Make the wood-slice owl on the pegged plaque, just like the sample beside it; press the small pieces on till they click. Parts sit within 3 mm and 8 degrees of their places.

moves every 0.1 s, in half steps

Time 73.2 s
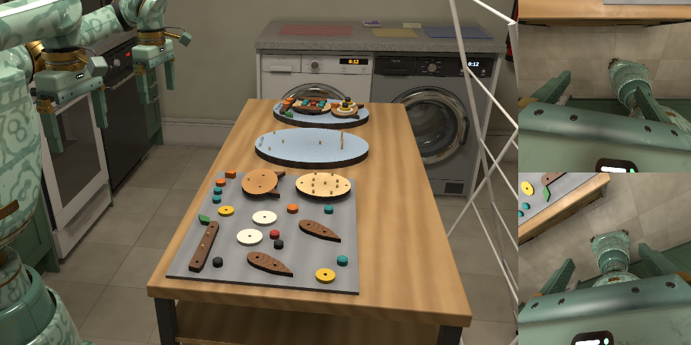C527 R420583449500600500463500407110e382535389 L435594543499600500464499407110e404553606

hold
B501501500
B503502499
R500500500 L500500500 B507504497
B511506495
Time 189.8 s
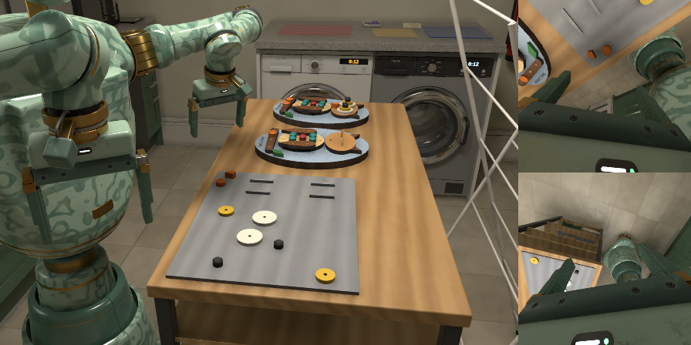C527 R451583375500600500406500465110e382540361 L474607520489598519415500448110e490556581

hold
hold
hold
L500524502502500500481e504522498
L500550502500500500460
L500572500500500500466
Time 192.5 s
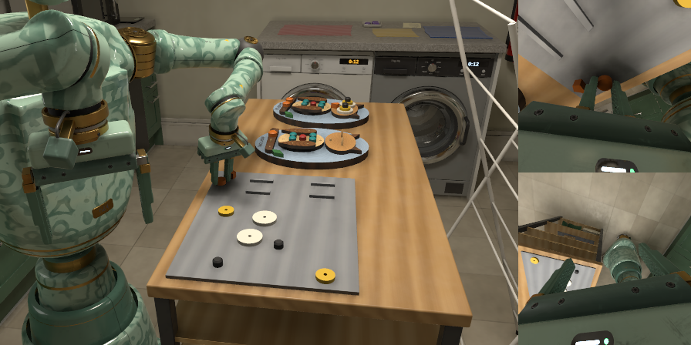C527 R451583375500600500406500465110e381540361 L474640520488597519414500448025e491575580

L517420528
L535422557
L552450589
L565480608
L571496616
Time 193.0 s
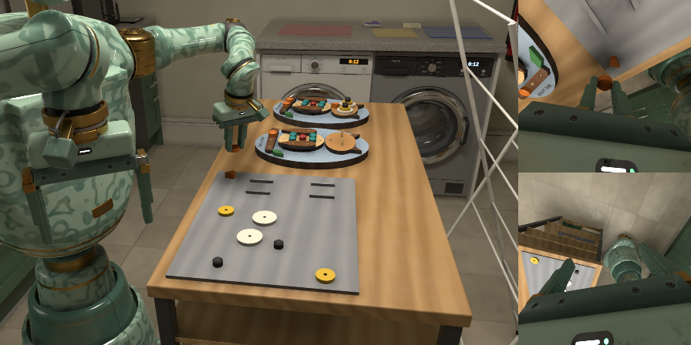C527 R451583375500600500406501465110e381540361 L484626537488598518415499448025e478567597

L571500616
L571500618
L569500616
L561506601
L550518583
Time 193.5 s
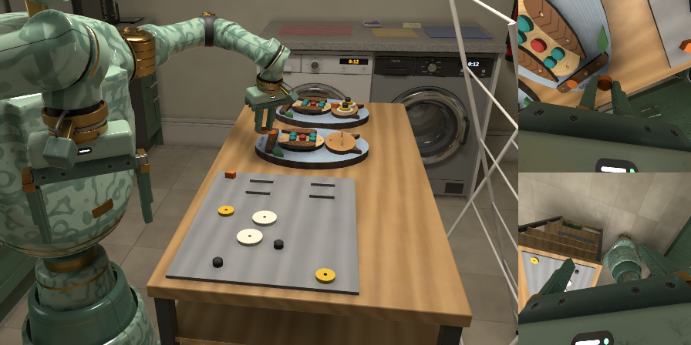C527 R451583375500600500406501465110e381540361 L502626565487598518415499448025e462565608

L529532551
L513540524
L504528508
hold
hold
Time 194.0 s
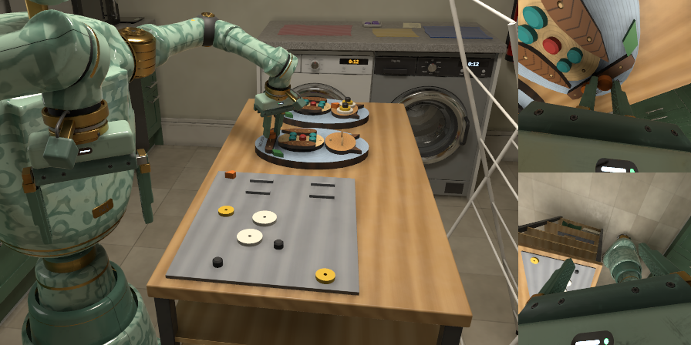C527 R451583375500600500406500465110e381540361 L506633572488597519414500448025e461565609

hold
L498502502
hold
L500504502
L500508502
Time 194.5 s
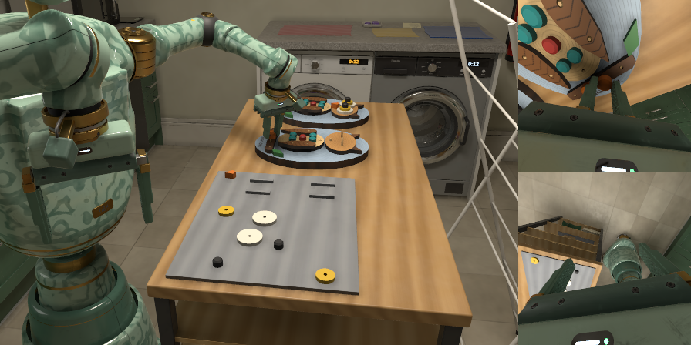C527 R451583375500600500406500465110e381540361 L506634572488597519414500448025e461565609

L498510502
L498510500
L500510500
L500512500
L500508500
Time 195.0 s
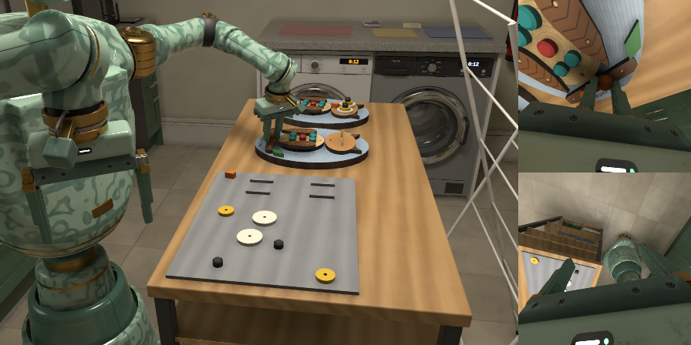C527 R451583375500600500406501465110e381540361 L506636572488597519414500448025e461565609

L498506500
hold
hold
L500502500
L500498500500500500510
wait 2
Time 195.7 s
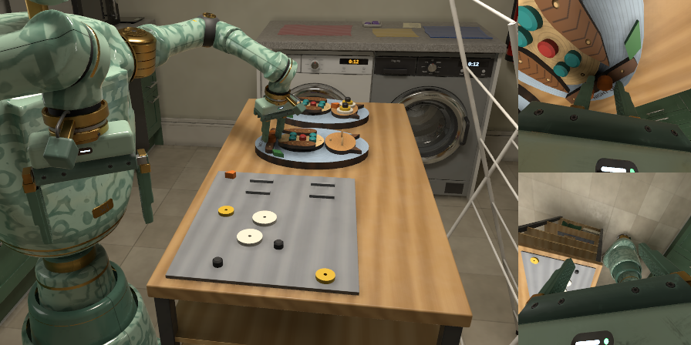C527 R451583375500600500406500465110e381540361 L506636572488597519414500448035e461565609

hold
L498498500
L498490502498500500500e492504504
L498482502494500498500e484504510
L498484502492500494500e480502512
L500490500490500492500
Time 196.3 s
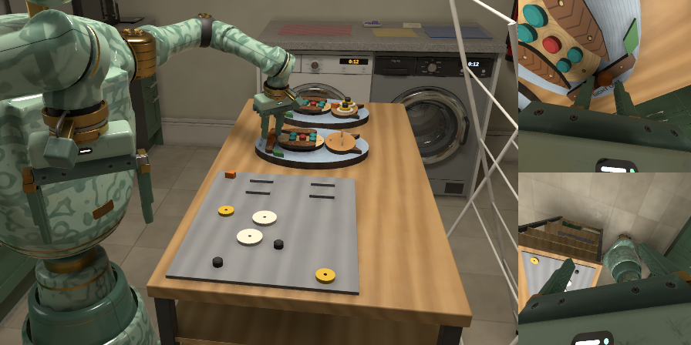C527 R451582375500600500406500465110e382540361 L506634572491598515414500448035e458566610

L500494500488500492500
L500496500488500492500
L500496500488500492500
L498496500488500492500
L498496500488500492500
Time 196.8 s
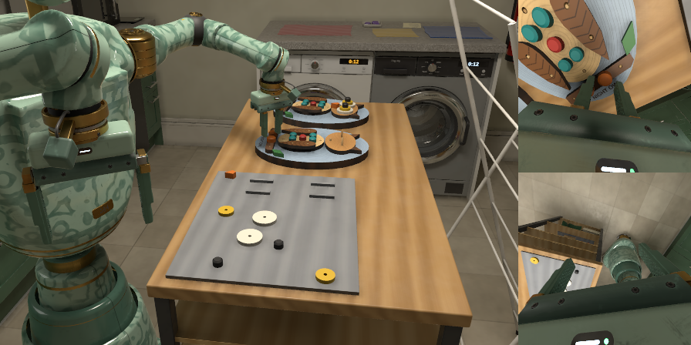C527 R451583375500600500406500465110e382540361 L506633572498600504414500448035e452565613

L500498500490500494500
L500498500494500496500
L500496500
hold
hold
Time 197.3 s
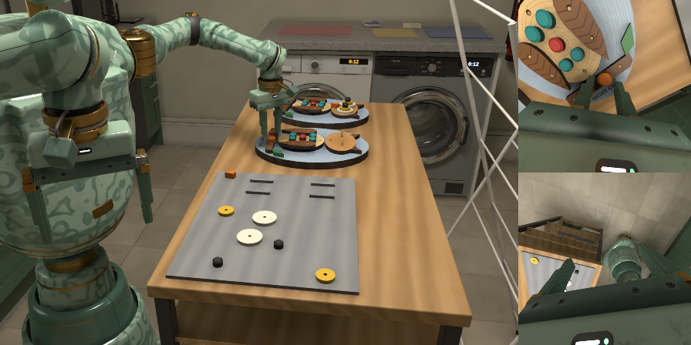C527 R451583375500600500406500465110e382540361 L506632572500600500414500448035e449565614

L500500500500500500465
hold
hold
hold
hold
L498506500
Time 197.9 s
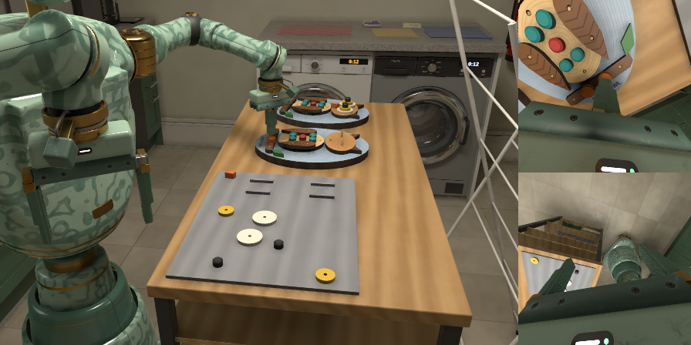C527 R451583375500600500406500465110e382540361 L506632572500600500414500448000e449565614

L498514500
L500514502
L500512502
L500510500
L498514500
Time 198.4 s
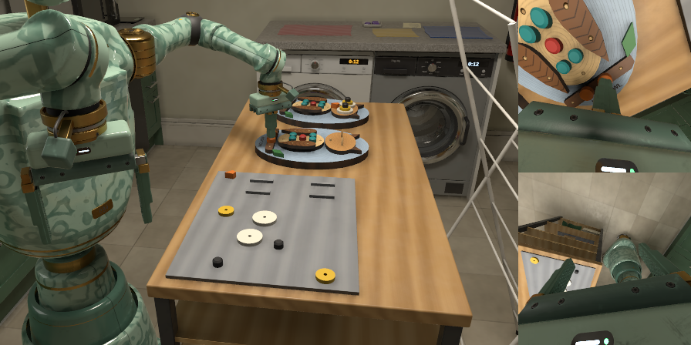C527 R451583375501600500406501465110e382540361 L506635572500600500414500448000e449565614

L500518502
L500520502
L500522502
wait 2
L500510502
L498496500
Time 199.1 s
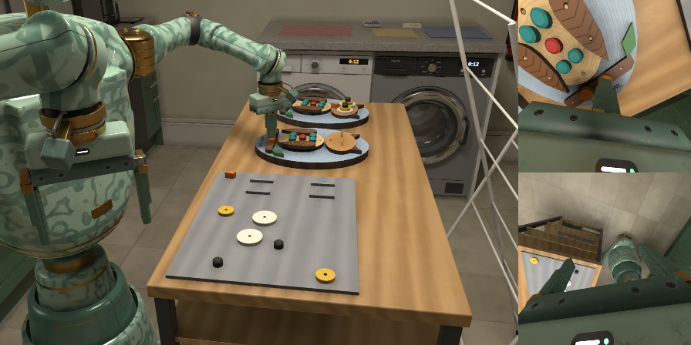C527 R451583374501600500406501465110e382540361 L506635572500600500414500448000e449565614

L498468498e494504502
L492444488500496500510
L475454463502484502509
L460480435504470506506
L452494419504464506500
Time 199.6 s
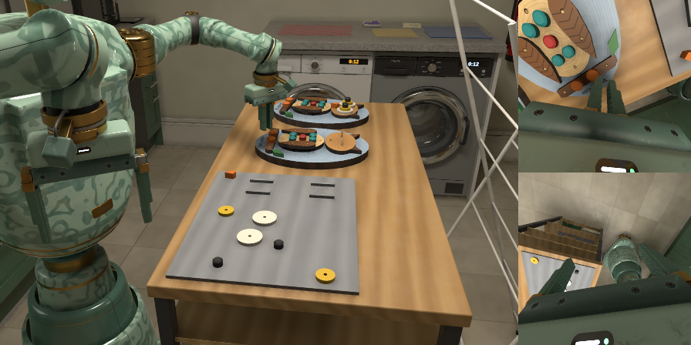C527 R451582375500600500406500465110e381540361 L501626565498600502421500439015e451564613

L450500417504462506507
L446500415502462506500
L446500413502462506507
L448500413504462506500
L450502417504462506504
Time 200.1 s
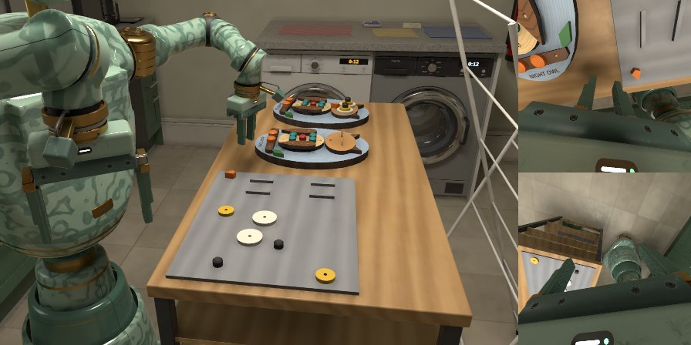C527 R451583375500600500406500465110e381540361 L488626543493600505447500415029e465565606

L456510427502466506500
L465522445500474506500
L477538467500486504500
L490544486
L498528498
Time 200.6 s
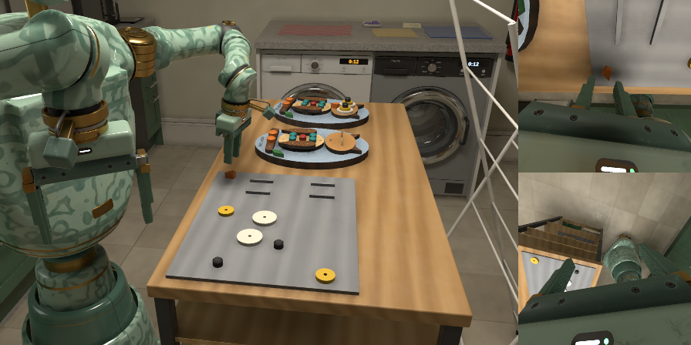C527 R451583375500600500406500465110e381540361 L480633530488599505463500407033e476569598

L500510500
L500500500
hold
L500502500
L498518498500498500500
L496534498
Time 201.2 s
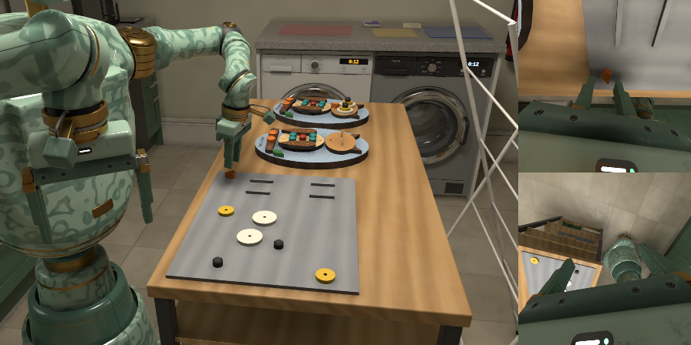C527 R451583375500600500406500465110e381540361 L480636530488599505464500407033e477570598

L496536498
L498530498
L500520500e504498498
L500510500500500498467
L500502500
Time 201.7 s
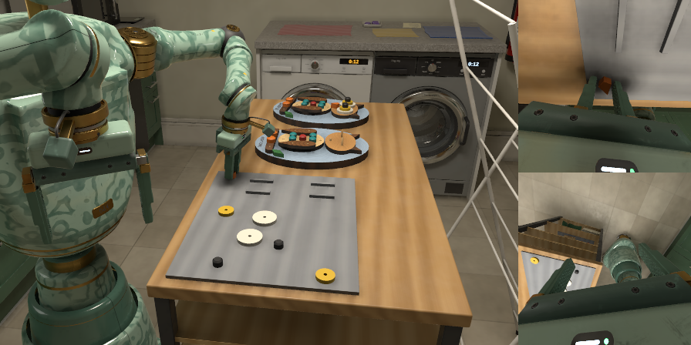C527 R451583375500600500406500465110e381540361 L480643530489599505464500407018e478571596

hold
hold
L500496502
L500472502
L502442502
L520420514500502500500
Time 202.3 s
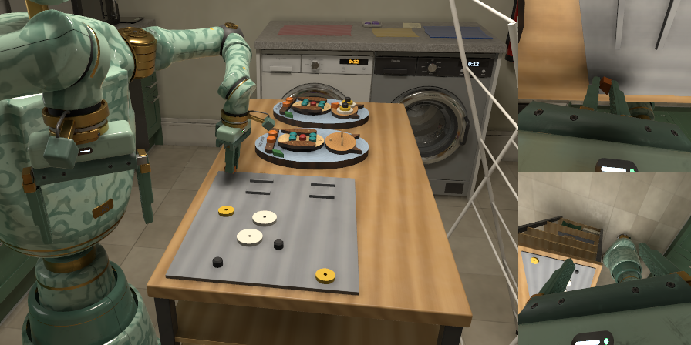C527 R451583375500600500406500465110e381540361 L480637530489599504464500407018e477570598

L543418527500504502500
L571446546500506502500
L593478560500508500500
L606494567500510500500
L606498567502510498500
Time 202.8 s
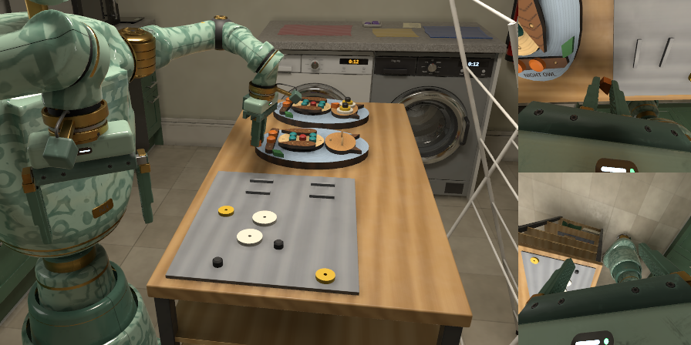C527 R451583375500600500406500465110e381540361 L499626542488599504459499409018e471566602

L608500567502510498500
L606500567502510498500
L606500567502510498500
L606500567500510498500
L606500567500510498500
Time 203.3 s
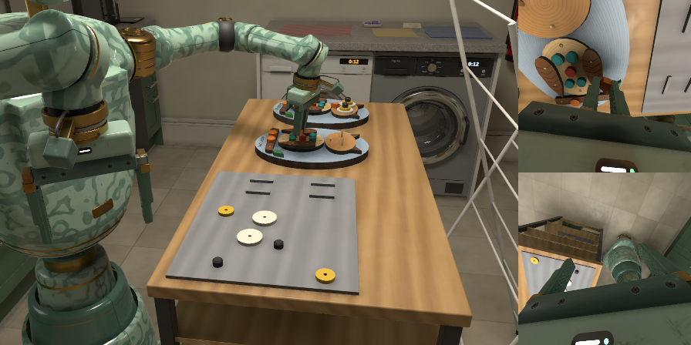C527 R451583375501600500406501465110e381540361 L528625560488599505451499413018e476567599

L600502564502508498500
L585510554502508498500e537504461
L567522542502508498500e533504463
L541532527
L518540514
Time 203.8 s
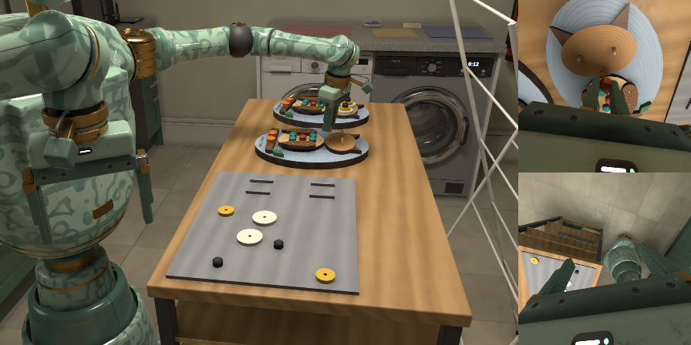C527 R451583375500600500406500465110e381540361 L547628572489599506445499416018e485569589

L504528504
hold
hold
hold
L502500502
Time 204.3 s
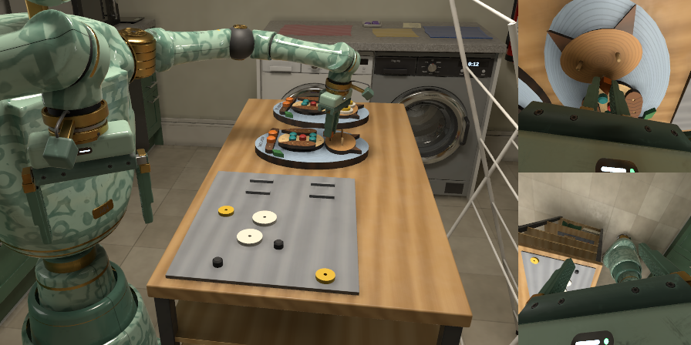C527 R451583375500600500406500465110e382540361 L548633573490599507445500416018e485570589

L504498504500502500500
L504500502
L502504500
L500510500
L498510500
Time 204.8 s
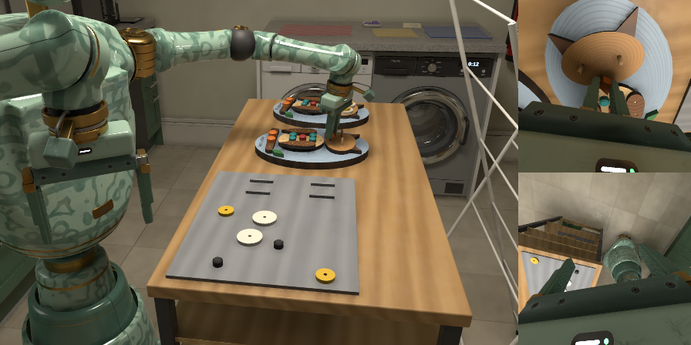C527 R451583375500600500406500465110e382540361 L549635573490599507444500417018e486571588

L498510502
L498510502
L500512500
L500512500
L500514500
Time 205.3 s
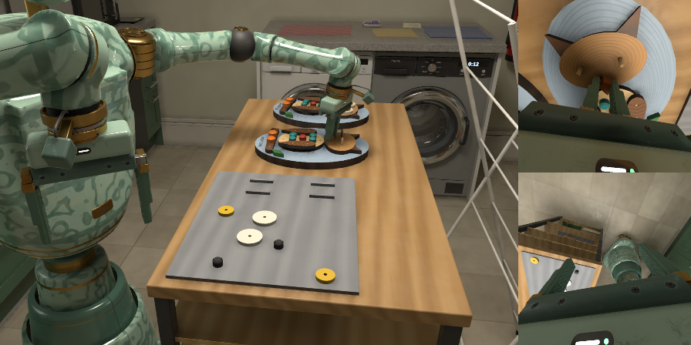C527 R451583374501600500406501465110e382540361 L549636573490599507444500417018e486571588

L500518500
L500520500
hold
L500514500
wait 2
L500506500
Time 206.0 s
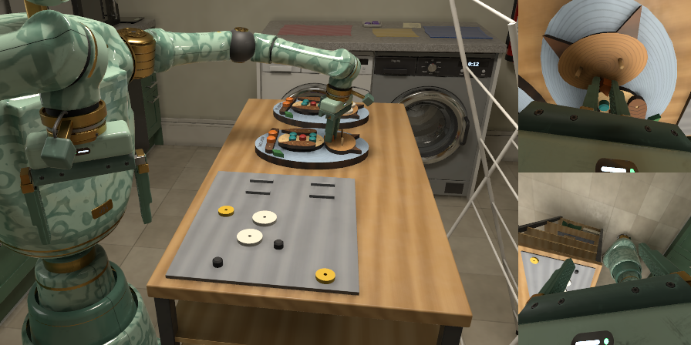C527 R451583374501600500406501465110e382540361 L549637573490599507444500417018e486572587

L500500500500500500510
L500498500500500500509
hold
hold
L498496500498500498500
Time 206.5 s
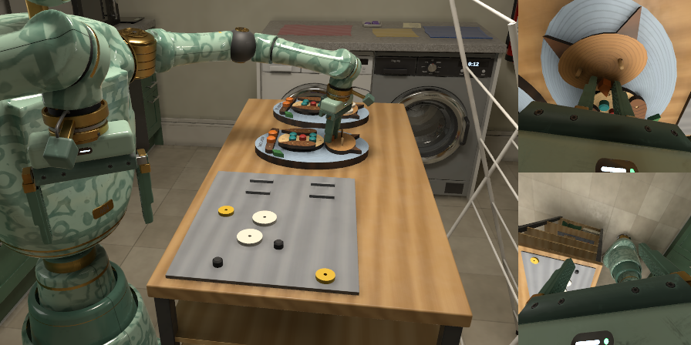C527 R451583375500600500406500465110e381540361 L549637573490599507444500417027e486572587

L498488502
L500478502496500496500
L500476498494500492500
L500482498494500488500
L500488500494500488500
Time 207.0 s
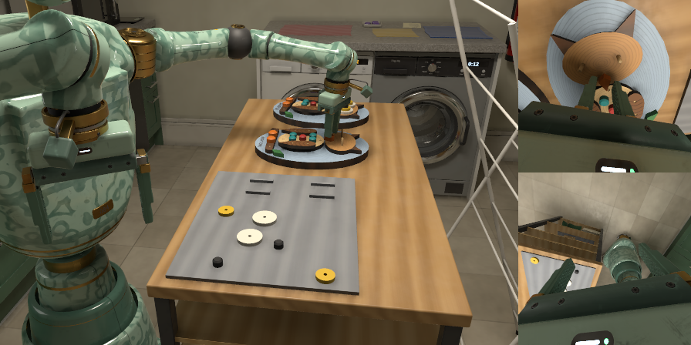C527 R451583375500600500406500465110e382540361 L549633573495600503444500417027e483570591

L500490502494500490500
L500492500496500494500
hold
hold
L500500500500500500473
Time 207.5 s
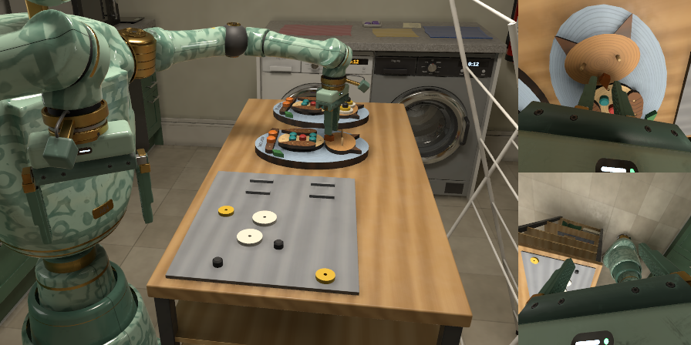C527 R451583375500600500406500465110e382540361 L549631573500600500444500417027e481569594

hold
hold
hold
hold
L498506500
L498512500
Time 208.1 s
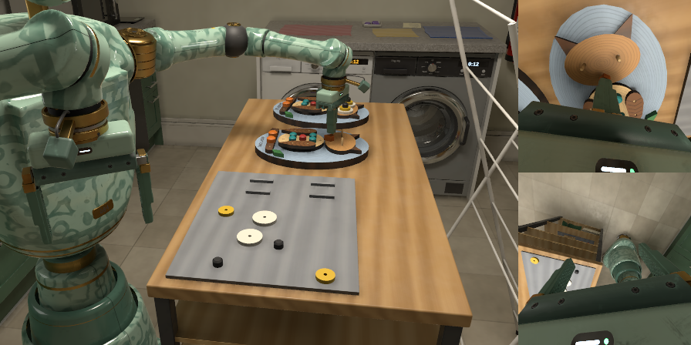C527 R451583375500600500406500465110e382540361 L549632573500600500444500417000e481569594

L500512500
L500508500
hold
hold
hold
L500504502500496500500
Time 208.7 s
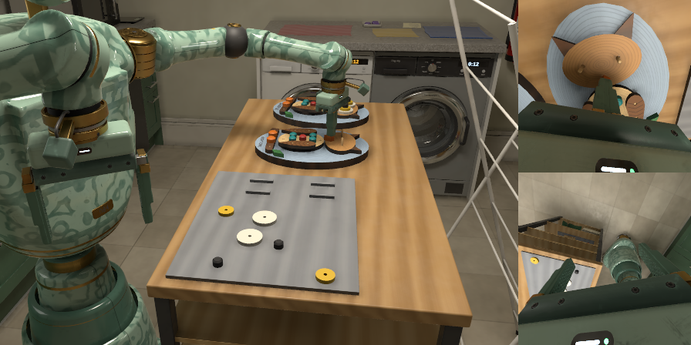C527 R451583375500600500406500465110e382540361 L549634573500600500444500417000e481570594

L500504502500494500500
L498504502500494500500
L498504500500494500500
hold
L500504500500498502500
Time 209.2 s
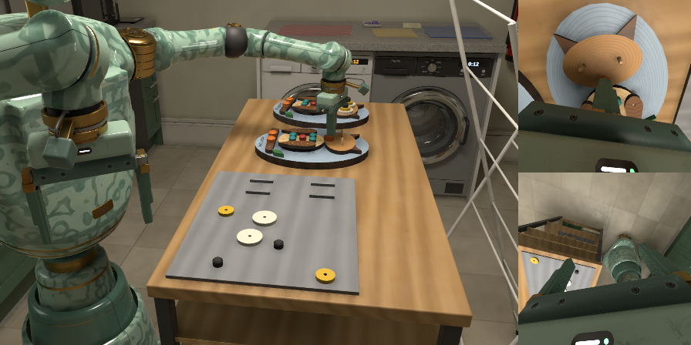C527 R451583375500600500406500465110e382540361 L549634573501600500448500414000e481570594

hold
hold
L498506502
L498510502
L498514502
L498516502500500500500
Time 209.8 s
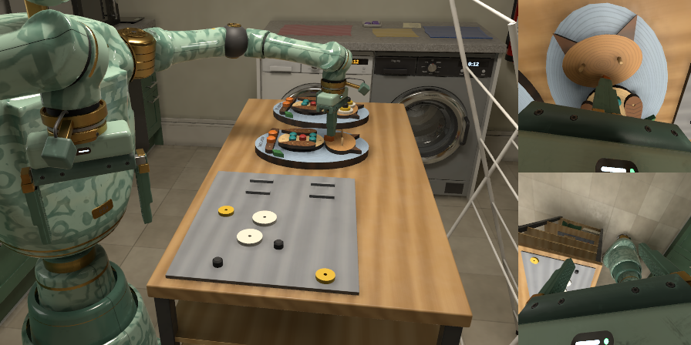C527 R451583374501600500406501465110e382540361 L549634573500600500449500414000e481570593

L500520502
L500522502
hold
hold
L500510502
L498496500
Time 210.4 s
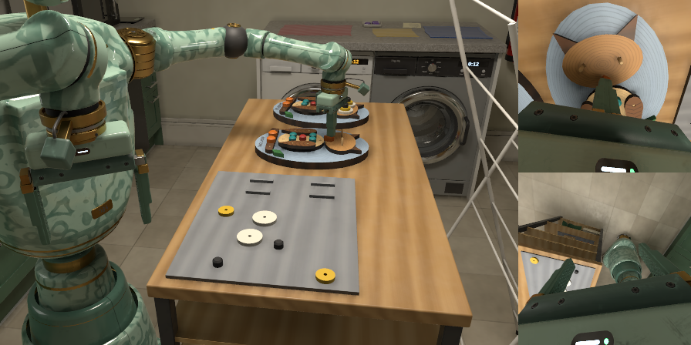C527 R451583374501600500406501465110e382540361 L549634573500600500449500414000e481570593

L496468496
L492444486500500500510
L473454447
L454480409500500500518
L445496389
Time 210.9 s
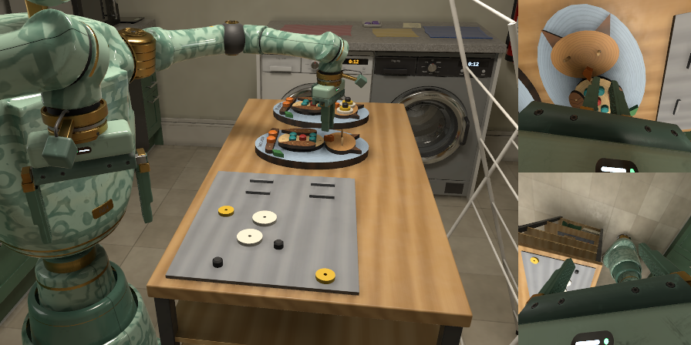C527 R451582375500600500406500465110e381540361 L544626562500600500448501414018e480568595

L441498383498500500509
L439498381e519496480
L439500381500500502509
L441500381
L439500379498500502509
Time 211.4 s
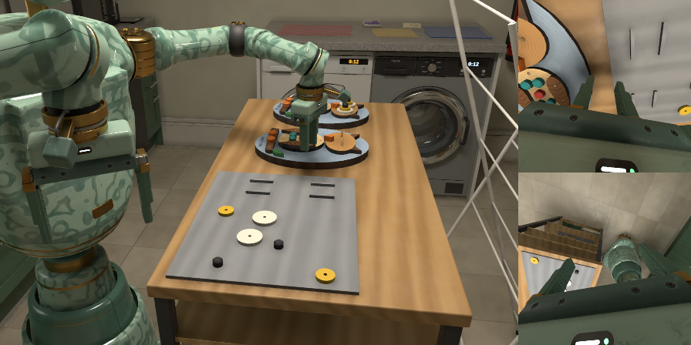C527 R451583375500600500406500465110e382540361 L529626531500600501449501414036e486568588

L439498379
L439500379498500500509
L439500381
L439500381500500502509
L441498383
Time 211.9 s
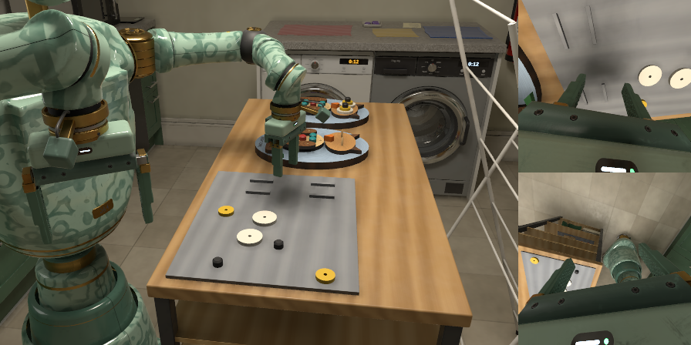C527 R451583375500600500406500465110e382540361 L513626500500600501449501414063e497569569

L443502389498500500505
L452514411
L464528435
L481540464
L494544486
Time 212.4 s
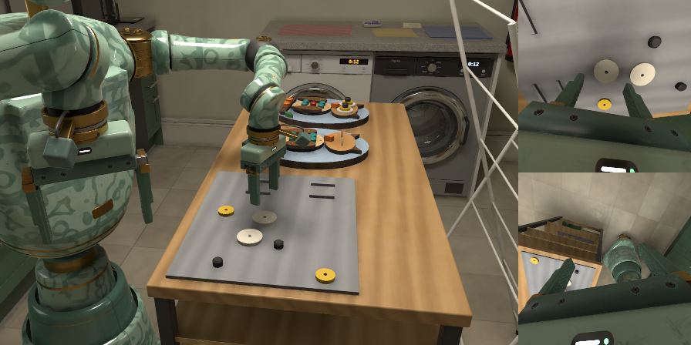C527 R451583375500600500406500465110e382540361 L503631479500600500449501414068e502571550

L498528498
hold
hold
hold
L500518500
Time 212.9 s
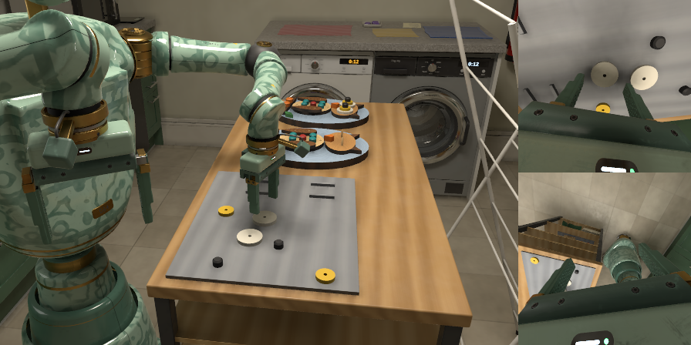C527 R451583375500600500406500465110e381540361 L502635478500600500449500414068e502574550

L502538500
L500540500
L500530500500500500500
L498520500
L498510502500500500460
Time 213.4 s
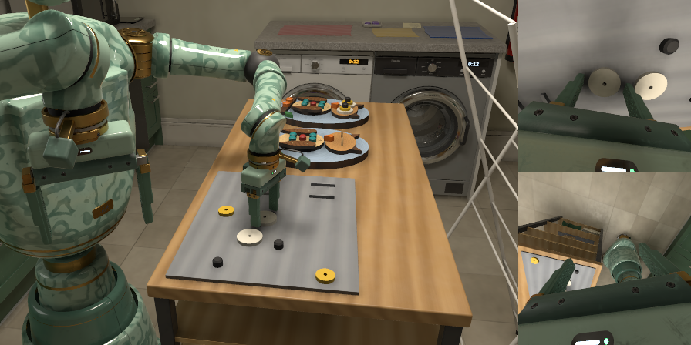C527 R451583375500600500406500465110e381540361 L502643478500600500449500414068e501578549

L500504502500500500460
L500500500500500500460
L500500500500500500490
L500496500500500500490
L500470500500500500490
L502440506
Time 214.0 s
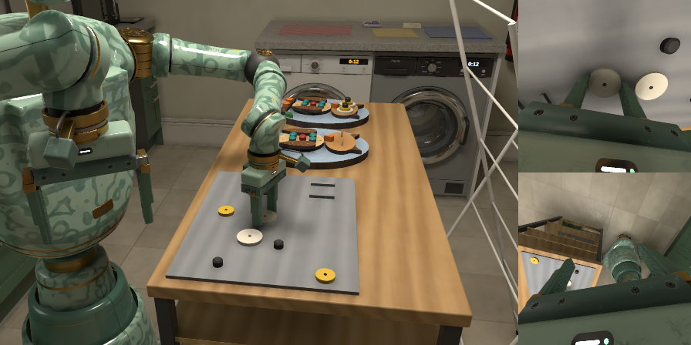C527 R451583375500600500406500465110e381540361 L503641478500600500449500414053e501577549

L513418526500498500500
L525418549500496500500
L544444579500494500500
L556478601500494500500
L563494612502492500500
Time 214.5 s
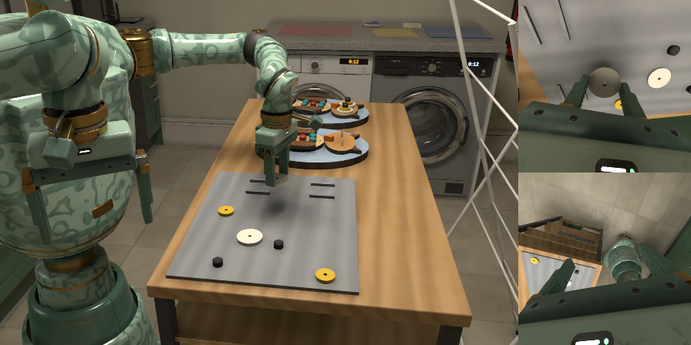C527 R451583375500600500406501465110e381540361 L509626491500600499451500413053e499568565

L563498614502490500500
L563498614502492500500
L561498613500492500500
L561498613500492500500
L563498612502492498500
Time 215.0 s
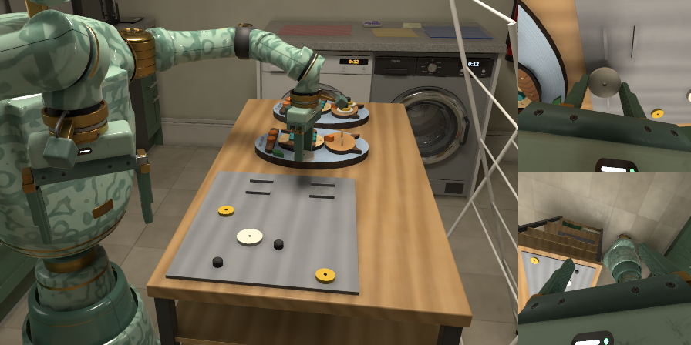C527 R451583375500600500406501465110e381540361 L527625524499600499459499409053e489568584

L563500612502490498500
L561500613502490500500
L561498613502492500500
L561498613500492498500
L561498611500492498500
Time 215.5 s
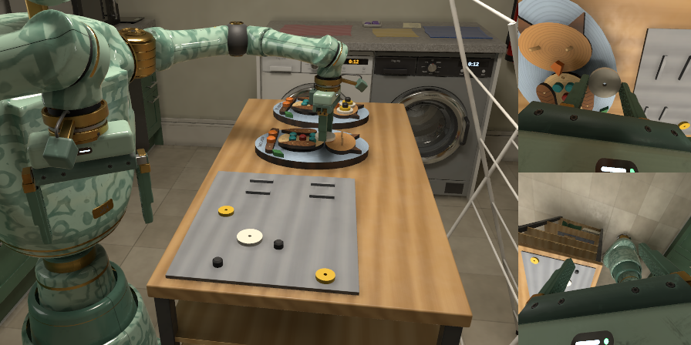C527 R451583375500600500406501465110e381540361 L544625554499600499466499406053e483568591

L561500609502492498500
L556500601502492498500
L550504591502492500500
L533516559
L517530530502498498500
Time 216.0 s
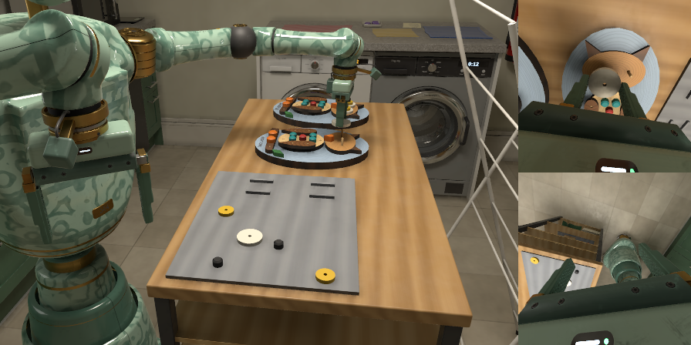C527 R451583375500600500406500465110e381540361 L557627578499600499472499404053e486570587

L508522510
L502508502
hold
hold
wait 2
L500502498
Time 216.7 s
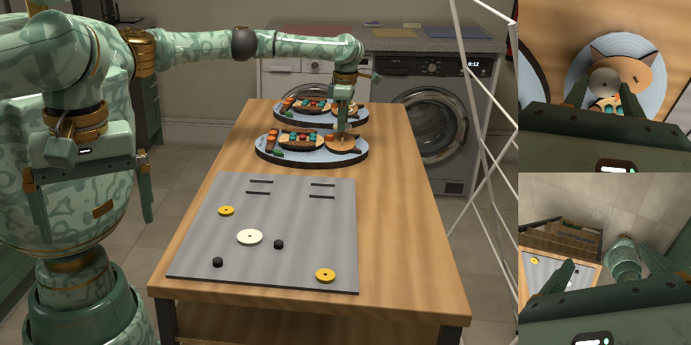C527 R451583375500600500406500465110e381540361 L558630580500600500473500404053e487571587

L500506498
L498508498
L498510500
L500510500
L500512500
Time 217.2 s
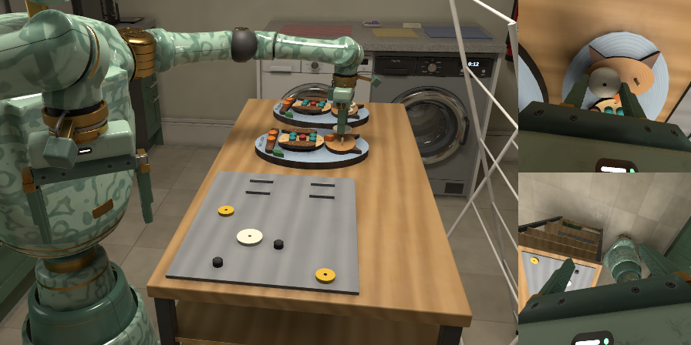C527 R451583375500600500406500465110e382540361 L558632579500600500473500404053e487571586

L500512500
L498510500
L498510500
L498510500
L500510500e502496498
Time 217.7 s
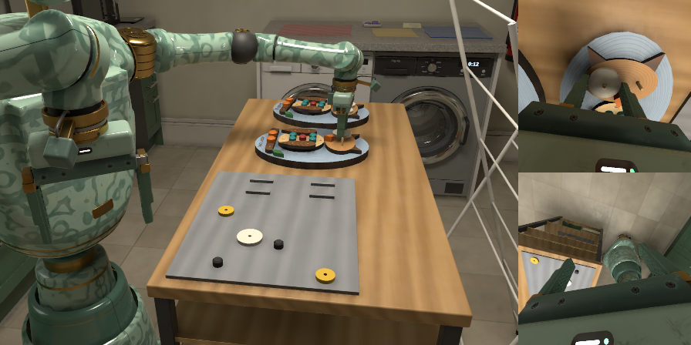C527 R451583375500600500406500465110e381540361 L558635580500600500473500404053e487572586

L500510500
L500508500
L498506500
hold
hold
